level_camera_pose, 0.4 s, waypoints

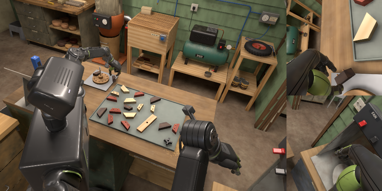R 252 561 313, 0 100 0, 98 0 19, 96, tips 15 -12 123, 21 106 124, 4 106 125, -13 107 122, -28 104 102. L -157 925 1236, -24 96 16, -96 -21 -19, 19, tips 15 -23 125, 15 -70 126, 6 -44 74, -10 -41 66, -21 -39 60. Base. Camera 991, 5 67 74, 100 -7 0
R563640328500600500598500519096t500500500i500500500m500500500r500500500l500500500 L461731559476596516404479481019t500500500i500500500m500500500r500500500l500500500 B500500500

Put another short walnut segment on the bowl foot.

L460739560476596517404479481019
